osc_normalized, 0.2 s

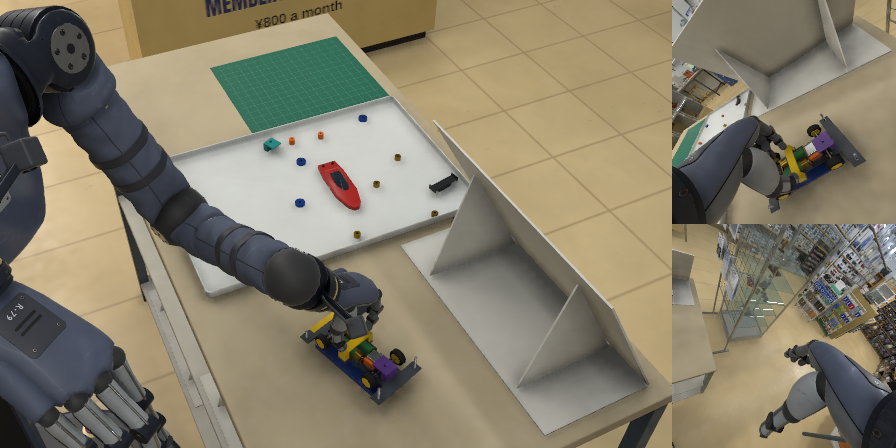R 472 -189 468, 0 0 -100, 100 0 0, 96, tips 15 -12 123, 21 106 124, 4 106 125, -13 107 122, -28 104 102. L 507 258 65, 0 0 -100, -37 -93 0, 25, tips 15 -19 124, 15 -73 126, 6 -43 74, -10 -40 66, -22 -39 60. Base. Camera 789 -418 1010, -30 65 -70, 91 42 0

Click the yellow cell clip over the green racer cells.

[0.000, 0.000, 0.000, 0.000, 0.000, 0.000, -1.00, 0.000, 0.000, 0.000, 0.000, 0.000, 0.000, 0.000, 0.000, 0.000, 0.000, 0.000, 0.000, 0.000, 0.000, 0.000, 0.000, 0.000, 0.000, 0.000, 0.000, 0.000, 0.77, 0.000, -0.039, 0.000, 0.001, 0.046, 0.000, 0.000, 0.000, 0.000, 0.000, 0.000, 0.000, 0.000, 0.000, 0.000, 0.000, 0.000, 0.000]
